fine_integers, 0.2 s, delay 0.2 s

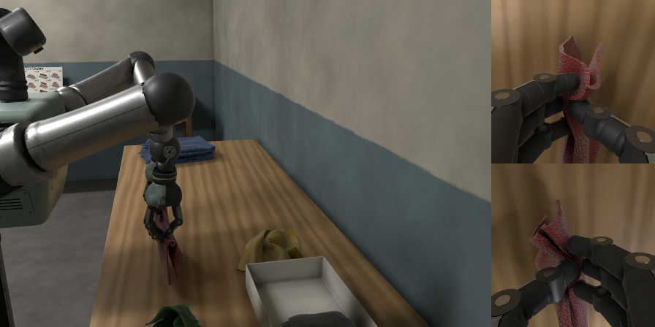R 371 -13 148, -7 0 -100, -100 0 7, 2, tips 0 -6 143, 23 5 145, 0 14 148, -23 6 145. L 367 176 149, -7 0 -100, 100 1 -7, 2, tips 0 6 143, 23 -4 144, 0 -14 147, -23 -6 145. Base. Camera 377 -1132 674, 18 94 -29, 98 -19 0
37074,-1260,14758,21846,-21838,-818,225,0,-580,14301,2303,456,14473,0,1416,14787,-2303,571,14521,36652,17650,14850,-21787,-21898,806,248,0,607,14281,2303,-411,14376,0,-1411,14707,-2303,-624,14456,0,0,0

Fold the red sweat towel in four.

36908,-1249,14664,21839,-21834,-888,0,0,368,13862,2303,232,14386,0,118,14289,-2303,211,14341,36561,17678,14703,-21785,-21903,801,0,0,-336,13807,2303,-411,14413,0,-354,14363,-2303,-381,14329,1,-2,0
